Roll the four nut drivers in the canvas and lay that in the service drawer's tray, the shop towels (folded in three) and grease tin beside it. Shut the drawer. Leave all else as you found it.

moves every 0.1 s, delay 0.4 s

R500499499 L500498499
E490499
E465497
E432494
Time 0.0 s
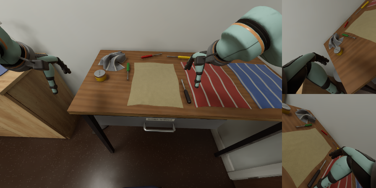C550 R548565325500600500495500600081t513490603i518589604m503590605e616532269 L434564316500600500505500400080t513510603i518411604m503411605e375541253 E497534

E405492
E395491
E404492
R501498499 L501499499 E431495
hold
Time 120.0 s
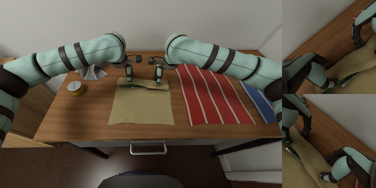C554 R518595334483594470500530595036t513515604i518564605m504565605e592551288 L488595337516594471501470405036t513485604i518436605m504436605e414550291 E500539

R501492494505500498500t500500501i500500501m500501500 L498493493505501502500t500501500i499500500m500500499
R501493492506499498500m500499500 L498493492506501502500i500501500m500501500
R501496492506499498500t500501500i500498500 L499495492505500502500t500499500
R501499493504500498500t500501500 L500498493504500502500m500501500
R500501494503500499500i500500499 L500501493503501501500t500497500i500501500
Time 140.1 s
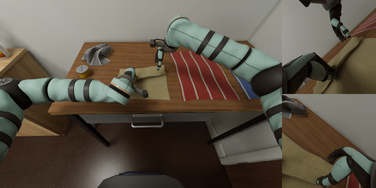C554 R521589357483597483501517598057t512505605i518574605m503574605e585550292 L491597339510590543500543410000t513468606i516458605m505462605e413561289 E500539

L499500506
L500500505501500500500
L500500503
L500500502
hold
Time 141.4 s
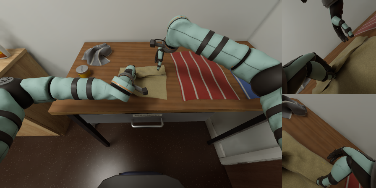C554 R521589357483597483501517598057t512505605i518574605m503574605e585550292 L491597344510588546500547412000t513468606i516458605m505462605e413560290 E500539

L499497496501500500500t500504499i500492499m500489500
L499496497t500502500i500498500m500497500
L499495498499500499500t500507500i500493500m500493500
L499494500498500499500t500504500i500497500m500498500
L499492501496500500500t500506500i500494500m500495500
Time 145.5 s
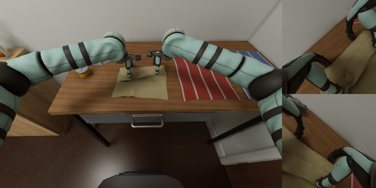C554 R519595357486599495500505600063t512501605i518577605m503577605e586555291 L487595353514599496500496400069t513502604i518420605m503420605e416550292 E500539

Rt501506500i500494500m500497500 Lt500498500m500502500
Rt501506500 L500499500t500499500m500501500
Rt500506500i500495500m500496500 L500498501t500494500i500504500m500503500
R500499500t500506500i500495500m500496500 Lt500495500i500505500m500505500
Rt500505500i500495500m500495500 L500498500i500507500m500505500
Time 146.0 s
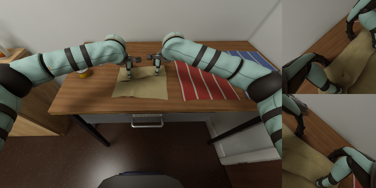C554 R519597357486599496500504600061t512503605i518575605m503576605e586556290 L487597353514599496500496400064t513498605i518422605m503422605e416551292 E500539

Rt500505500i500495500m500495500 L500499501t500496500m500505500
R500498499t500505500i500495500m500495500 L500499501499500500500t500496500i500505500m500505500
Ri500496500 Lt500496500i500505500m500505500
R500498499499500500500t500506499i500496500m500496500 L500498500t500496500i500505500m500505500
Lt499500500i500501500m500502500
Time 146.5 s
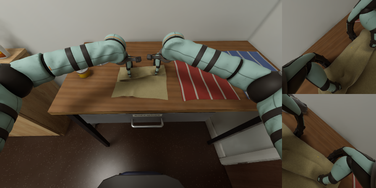C554 R519597358486599496500504600046t513511605i518567605m504571605e586556290 L487597354514599496500496400053t513494605i518428605m503427605e417551292 E500539

Rt501507499i500496499m500495499 Lt500496500i500503500m500501500
R500499499i500495499 Lt500493499i500505499m500502499
hold
Lt500493500m500503500
Lt500494500i500505500
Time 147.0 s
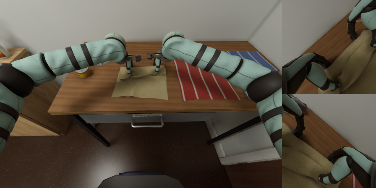C554 R520597358486599495500505600042t512512604i518565605m504568606e585556291 L487597355514599495500495400044t513490605i518432605m503433605e417551292 E500539

hold
Lt500493499i500506500m500502500
Lm500503500
hold
hold
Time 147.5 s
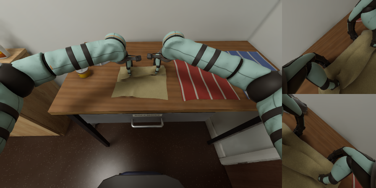C554 R520597358486599495500505600042t512511604i518564605m504567605e585556291 L487597355514599495500495400039t513486605i518434605m503435605e417551292 E500539

Lt500493499
hold
hold
Lt500494499
hold
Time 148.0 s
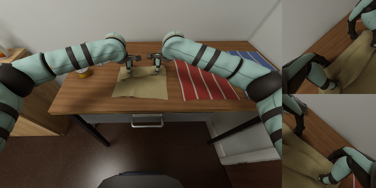C554 R520597358486599495500505600042t512511604i518564605m504567605e585556291 L487597355514599495500495400039t513486604i518434605m503435605e417551292 E500539

Lt500493499i500506499
R500500498501500500500 L500500499
L500500499501500500500
R500500497502500500500 L500500499502500500500
R499500497504500500500 L500499499504500500500
R499500498506500500500 L500499498506500500500
R500499497508500500500 L500498498508500500500
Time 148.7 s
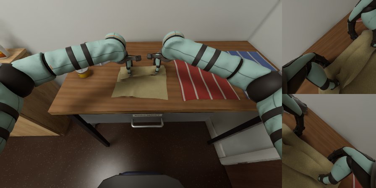C554 R520597358486599496500504600042t513511604i518564605m504567605e586556291 L487597355514599496500496400038t513486604i518435605m503436605e417551293 E500539

R500498497510500500500 L500497498511500500500
R500498498512500500500t501507500m500496500 L500497499512500500500
R500498497513500500500 L500498498512500500500
R500498497512500500500t500507499i500497500 L500498498512500500500m500502499
R500498497512500500500m500497500 L500498498513500500500e495506497
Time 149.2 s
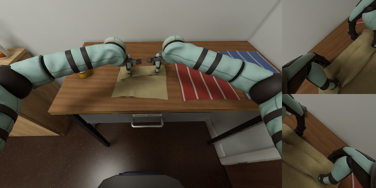C554 R519596357486599506500494600039t512512604i518563605m504566605e589557289 L487597355514599506500506400038t513486604i518435605m503436605e415552292 E500539

R500498497513501500500t500506499i500497500m500496500 L500499498513500500500t500493500i499505500
R500498496513501501500t501505500i500497500 L500499498513500500500
R499498496512500501500t500504500m500497500 L500498498512500500500m500502500
R500498496511500500500t500504500i500497500m500496500 L499497497511500500500t500496499i500503499m500503500
R500498496511500500500t500504499m500496499 L499498497511500500500t500496499i500504499m500503500
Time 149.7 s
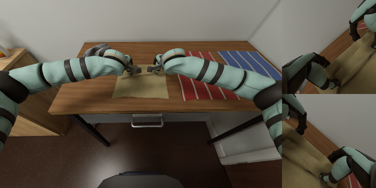C554 R520595357486595529500471596031t513517604i518559605m504563605e592562286 L487595355514595529500529404034t513484604i518437605m503437605e412556290 E500539

R500497496511500500500t500504499i500497499e502508496 L500498497511500500500m500503500
R500498496511500500500i500498500m500498500e502507497 L500498497511500500500
R500498497511500500500t500500501 L500498497511500500500t500498500i500502500m500502500
R500499497510500500500t500498501i500500501 L500499498510500500500t500499500
R500499497508500500500 L500499498508500500500t500505501i500496501m500499501
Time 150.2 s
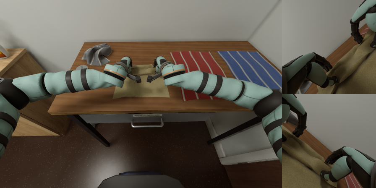C554 R519595356486586548500451587021t513523604i518555605m504558605e595568283 L487595355514586548500549413021t513476603i517444604m503441604e410561288 E500539

R500499497506500500500m500499500 L500499498506500500500
hold
R500498499501500500500
hold
Lt500502500m500499500
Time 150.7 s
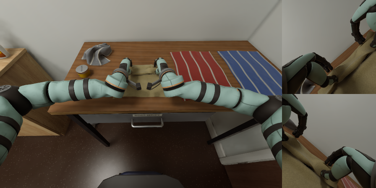C554 R520594355486577563500437577020t513523604i518554605m504557605e596572281 L487594355514577563500563423021t513477604i517444605m503442605e409566286 E500539

R500497499498500500500t500499500 L500497499498500500500
R500496499495500500500i500502500m500501500 L500496499496500500500i500499500m500498500
R500494499492500500500t500495500i500506500m500504500 L500494499492500500500t500502500i500498500m500498500
R500493499488500500500t500499500i500503500m500502500 L500493499489500500500
R500493499486500500500t500495500i500506500m500506500 L500493499487500500500t500504500i500496500m500497500
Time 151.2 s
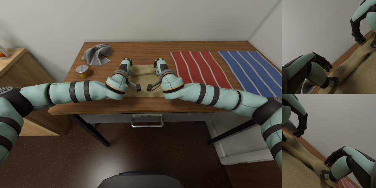C554 R520594355486577562500437578020t513522604i518554605m504556605e596572281 L487594355514577562500563422027t513481604i517441605m503441605e409566286 E500539

R499493500487500500500t500499500i500502500m500502500 L499493500487500500500t500502500i500498500m500499499
R499494500488500500500t500494500i500506500m500506500 L500495500488500500500t500505500i500496500m500496499
R500496500488500500500t500498500i500501500m500501500e496486506 L500496500489500500500t500501500i500499500m500499500e504486504
R500497501489500500500t500493500i500506500m500506500e495486506 L500497501489500500500t500506500i500495500m500494500
R500497502489500500500t500499500i500501500m500501500 L500497502488500500500t500501500i500499500m500499500
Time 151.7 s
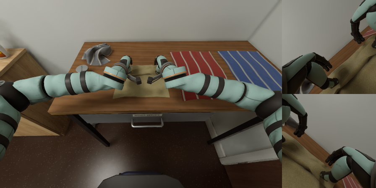C554 R520592355486588546500454589030t513518604i518561605m504561605e595566284 L487592354514587546500547412033t513484604i517437605m503438605e410560288 E500539

R500498503488500500500t500494500i500506500m500506500 L500497502488500500500t500506500i500494500m500494500
R500498503488500500500t500499500i500501500m500501500 L500497503488500500500t500501500i500499500m500499500
R500498503489500500500t500494500i500506500m500506500 L500498503489500500500t500506500i500494500m500494500
R500498503489500500500t500499500i500501500m500501500 L500498503489500500500t500501500i500499500m500499500
R500497503490500500500t500494500i500506500m500505500 L499498503490500500500t500506500i500494500m500494500
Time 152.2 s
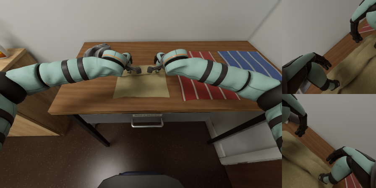C554 R519591355486596525500475597040t512513604i518565605m504566605e592559287 L487591355514596526500526404042t513488604i517434605m503433605e412554290 E500539

R500497503491500500500t500498500i500501500m500501500 L499498503491500500500t500501500i500499500m500500501
R500498503493500500500t500494500i500506500m500505500 L500497502492500500500t500506500i500495500m500494500
R500498502494500500500t500497500i499500500m500501500 L500498502493500500500t500502500i501500500m501500500
R500498501495500500500t500494500i500505500m500506500 L500498501495500500500t500506500i500494500m500494500
R500498500497500500500t500494500i500506500m500507500 L500498500497500500500t500506500i500494500m500494500
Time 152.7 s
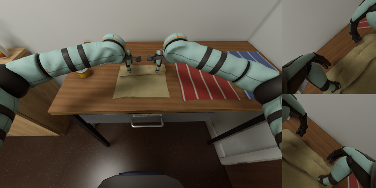C554 R519591357486599505500495600051t512508604i518571605m504571605e588555289 L487591357514599506500506400053t512493604i517428605m503428605e416550292 E500539

Lt500505500
R500498499i500504500 L500498499
hold
hold
R501501500500500498500t500501500i500499500m500499500 L499501500500500501500t500499500i500501500m500501500
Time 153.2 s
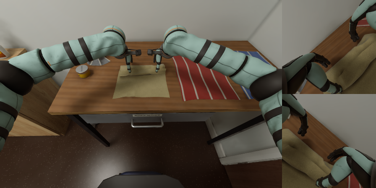C554 R519591358486599498500502600065t512501604i518578605m503579605e586554290 L487591357514599498500498400067t512500604i518421605m503421605e418549293 E500539

R502502501500500497500t500502500i500498500m500497500 L498503501500500503500t500495500i500502500
R502503502500500497500t501505500m500499500 L497505501500500504500t501491501i500505501m500503500
R502505502500500497500t501509501i500496501m500497500 L497505501500500503500t500498500i500501500m500501500
R501506501499500497500t501500500i500499500m500499500 L498506501500500502500t500501500m500502500
R500506500t500498500 L500506500499500502500i500499500m500501500
R500506500499500499500 L501505499t500502500
